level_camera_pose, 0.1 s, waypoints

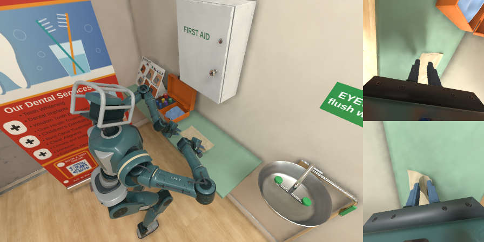R 96 891 668, 54 75 39, -44 64 -63, 20. L -57 893 825, 53 74 40, 55 -67 50, 20. Base. Camera 935, -3 69 73, 100 4 0
R524723417554575539456564437020 L486723456553574540555433550020 B500500500

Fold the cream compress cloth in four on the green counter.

R523717415548580536458557430020 L485717455546582535547445569020
